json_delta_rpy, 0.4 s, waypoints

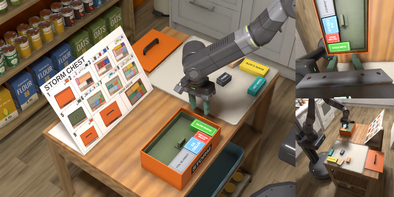R 447 212 150, -15 0 -99, 99 -6 -15, 45. Camera -39 1092 1215, 44 -54 -71, -80 -60 -4

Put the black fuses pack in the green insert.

{"arm": {"position": {"x": 32.3, "y": -144.3, "z": 0.4}, "rotation": {"roll": -0.6, "pitch": -4.2, "yaw": -2.2}}}
